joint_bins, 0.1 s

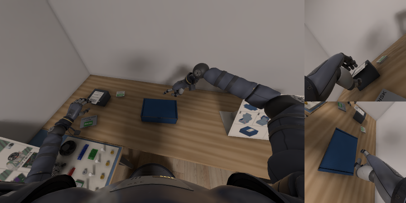R joints 71 45 -79 90 86 -64 -22, 554 -179 153, -9 -19 -98, 42 88 -21, 0, tips 30 83 86, 27 143 97, 5 40 64, -9 38 59, -21 38 55. L joints -8 34 14 79 -45 37 71, 540 437 86, 77 -19 -61, -56 27 -78, 38, tips 15 -20 124, 21 -74 125, 4 -73 125, -12 -74 121, -28 -76 109. Torso joints 759. Base. Head -1 52. Camera 125 -1 664, 61 -1 -79, -1 -100 0

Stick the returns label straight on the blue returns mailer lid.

123 125 127 126 124 133 129 63 122 109 142 126 118 135 128 138 151 127 138 152 126 135 148 135 127 125 120 128 130 126 79 128 126 128 128 130 128 128 130 128 128 130 128 128 130 128 128 128 128 128 128 128
